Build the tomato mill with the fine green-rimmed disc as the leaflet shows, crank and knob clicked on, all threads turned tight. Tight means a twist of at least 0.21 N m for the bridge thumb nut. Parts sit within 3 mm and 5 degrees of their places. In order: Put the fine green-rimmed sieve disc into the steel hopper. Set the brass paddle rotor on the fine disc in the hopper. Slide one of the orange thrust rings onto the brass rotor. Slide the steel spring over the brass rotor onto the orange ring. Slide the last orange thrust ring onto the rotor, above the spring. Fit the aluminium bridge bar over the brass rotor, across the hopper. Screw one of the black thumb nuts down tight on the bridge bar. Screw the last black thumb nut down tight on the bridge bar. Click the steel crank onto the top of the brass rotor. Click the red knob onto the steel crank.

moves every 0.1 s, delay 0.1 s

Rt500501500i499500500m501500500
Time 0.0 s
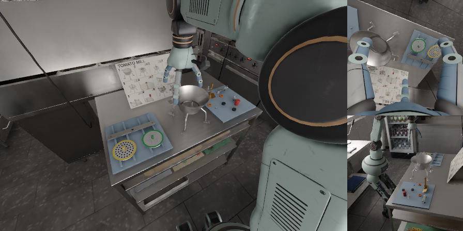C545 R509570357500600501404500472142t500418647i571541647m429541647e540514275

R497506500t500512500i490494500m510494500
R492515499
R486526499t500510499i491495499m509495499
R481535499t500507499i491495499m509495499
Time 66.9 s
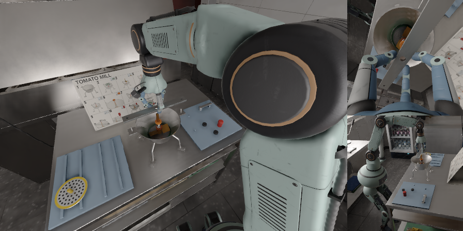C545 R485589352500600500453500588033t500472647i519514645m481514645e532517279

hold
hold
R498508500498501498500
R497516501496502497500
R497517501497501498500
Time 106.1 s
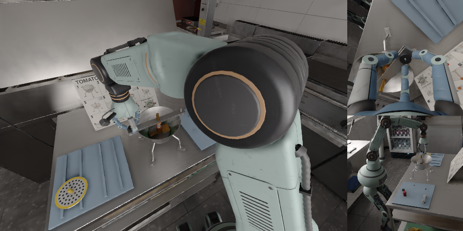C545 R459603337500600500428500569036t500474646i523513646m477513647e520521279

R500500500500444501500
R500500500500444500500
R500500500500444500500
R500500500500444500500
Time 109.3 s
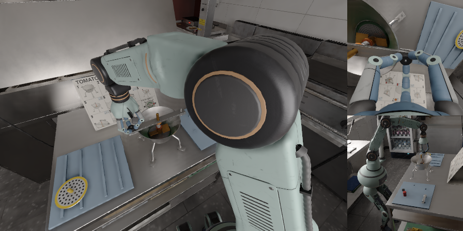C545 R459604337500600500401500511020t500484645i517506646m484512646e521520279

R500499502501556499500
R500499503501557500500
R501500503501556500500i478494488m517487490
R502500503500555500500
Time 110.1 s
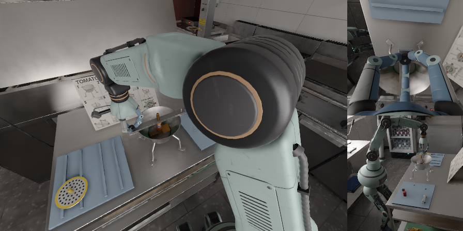C545 R458604337500600500522500597020t500483646i517506646m484511646e521521280

R503499502501556500500t500515493i478496489
R503499502500555499500
R503499501500555499500
R503499501501557499500
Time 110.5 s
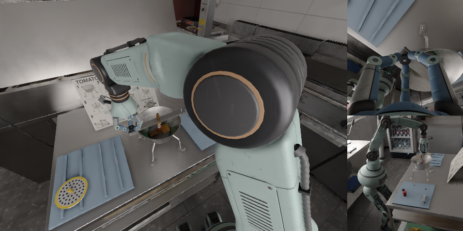C545 R458604337500600500592500539020t500482646i517505646m484512646e521521280

R503499501501553499500i477498489m516486490
R503499501500532500500t501515493i476500489m514484490
R503499501500511500500
Rt501516492i475501489m512481490
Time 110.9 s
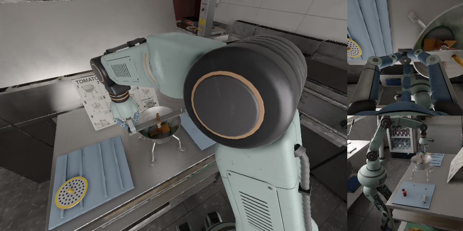C545 R458604337499600500600501490021t500482646i518503646m486514646e521520279

hold
Rt501512495i481498492m511489493
Rt500504498i493500498m503495498
Rt500499500i501501500m499501500
Rt500497500i502502500m497501500
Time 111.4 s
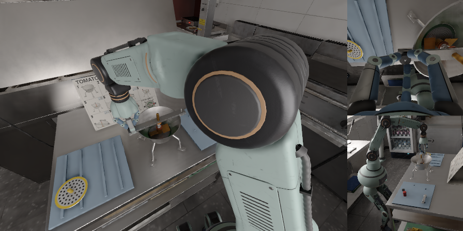C545 R458604337499600500599501490024t500480646i520503646m486514646e521520279

Rt500496500i503504500m495502500
R501500501t500492499i507508500m491502500
Rt500492500i505508501m492500501
Rt500495500i503507501
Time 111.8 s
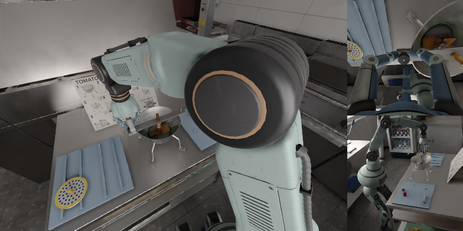C545 R459603337500600500599500489038t500472646i525510646m478516646e521520279

Ri500504500
Rm498499500
R500499500t500501500i500501500
R500495500
R500488500
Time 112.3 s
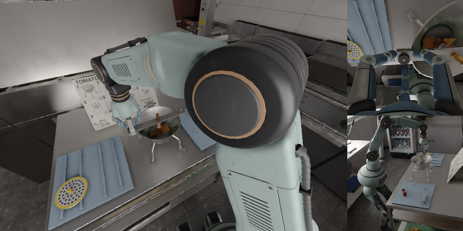C545 R459603337500600500599500489041t500471646i525514647m475514646e521520279

R501480501500497500500
R505473501500494500500
R517469505500490500500
R531468508500486500500
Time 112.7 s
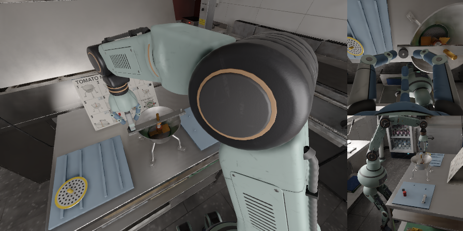C545 R460593337500600500600500496041t500471646i525514647m475514646e524518277

R542478511500485500500
R548489513500484500500
R551498514499484499500
R550504514500484499500
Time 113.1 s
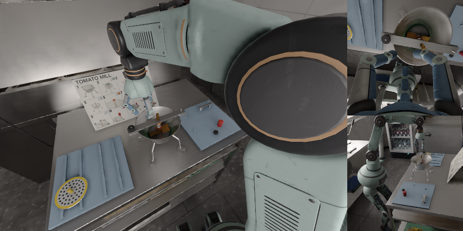C545 R480585342499600500598501520041t500471646i525514647m475514646e534514273

R550508514500484500500
R550511513500484500500
R549513513500484499500
R548515513500484499500
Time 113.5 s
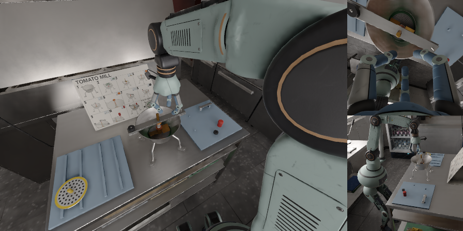C545 R502589348499600500590501543041t500471646i525514647m475514646e540512271

R547518513500484500500
R547520513500484500500
R547522513501484499500
R546524513501484499500
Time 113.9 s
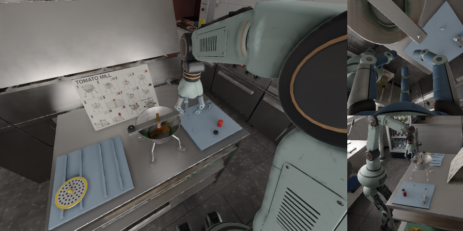C545 R523597353499600500577501563041t500471646i525514647m475514646e544512272

R543525512500484500500
R543527512500484500500
R541530511501484499500
R539531511501484499500
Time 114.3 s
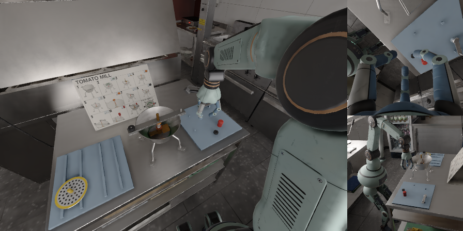C545 R543609358499600500560501580041t500471646i525514647m475514646e547515279

R538535510500483500500
R535538509500484500500
R528540508501485499500
R521540506501485499500
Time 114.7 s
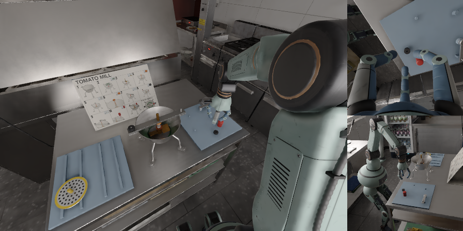C545 R559625362499600500539501592041t500471646i525514647m475514646e551520289

R512532503500489500500
R506524501500493500500
R502512500
R500503500501499499500
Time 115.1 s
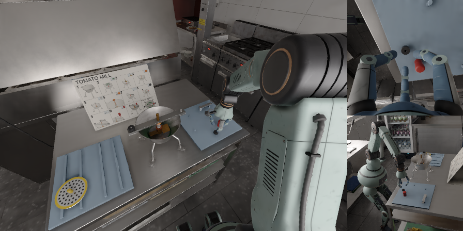C545 R564638364500600500525501597041t500471646i525514647m475514646e553524295

hold
R499500500500500500500
R500501500i499500500
R500507501t500504499i494497498m506497498
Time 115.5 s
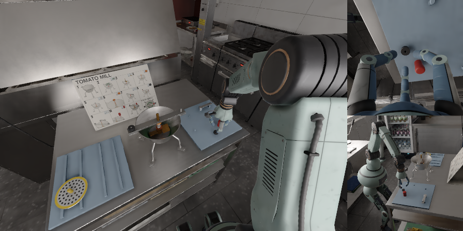C545 R564638364500600500524500597041t500471646i525514647m475514646e553524295

R500514502t500502500i498499500m502499500
R499519501t500505499i493496498m507496498
R499520500t500499501i501501501m499501501
R500517500t500499501
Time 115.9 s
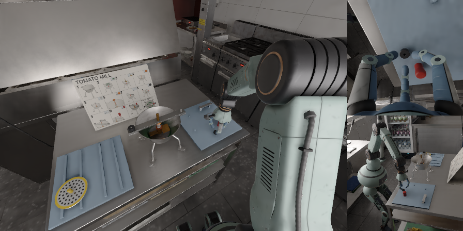C545 R564645364500600500524500597031t500475646i520511646m480512645e553527299

R500512500
R500506500
R500502500
hold
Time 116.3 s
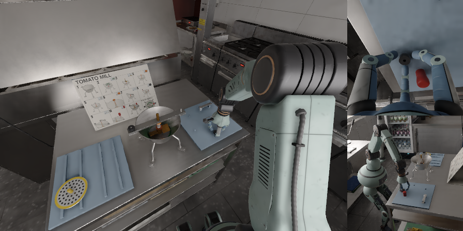C545 R564649364500600500524500597037t500473647i523513647m477513646e553528301

hold
Rt500506500i495497500m504498500
hold
Rt500506500i495497500m504497500
Rt500506500i495497500m504497500
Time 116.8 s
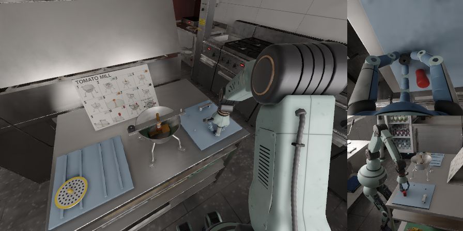C545 R564649364500600500524500597027t500479647i518511647m481512646e553528301

Rt500506500i495497500m504497500
Rt500501499i498499499m501500499
Rt500506496i491495495m508495496
Rt500513493i484490490m516491491
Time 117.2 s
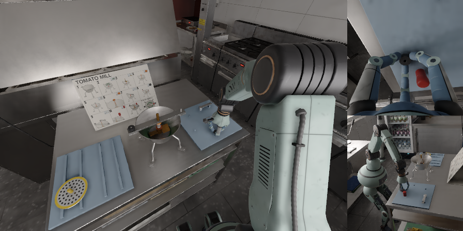C545 R564649364500600500524500597023t500481647i516510647m482511646e553528301

Rt500517492i480488488m521488489
Rm520489489
Rt500515493
Rm520488488
Ri482490489
